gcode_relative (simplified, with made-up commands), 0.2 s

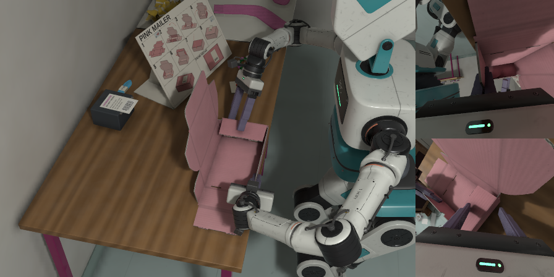R 441 -99 80, 24 42 -87, 34 -88 -33, 85. L 368 115 41, -14 -89 -43, 99 -17 3, 3. Base. Camera 438 1169 1247, 6 -71 -70, -100 -8 0

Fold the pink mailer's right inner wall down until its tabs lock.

T1 G91 G1 X8.7 Y-4.2 Z-3.0 A3.0 B-8.1 C8.0 S95.2
T2 G91 G1 X0.0 Y0.0 Z0.0 A0.0 B0.0 C0.0 S0.0
